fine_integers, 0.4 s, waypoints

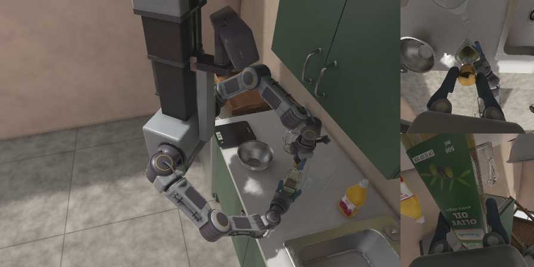R 459 73 123, 16 99 0, -99 16 0, 66. L 457 79 290, 0 0 -100, 46 -89 0, 31. Base. Camera 439 -660 1101, -34 62 -71, 89 46 -3
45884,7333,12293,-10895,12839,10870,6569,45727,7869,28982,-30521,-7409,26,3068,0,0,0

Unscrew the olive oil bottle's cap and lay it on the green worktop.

45885,7339,12293,-10885,12849,10873,5625,45710,7889,29011,-30211,-8604,29,1,-17,1,-1
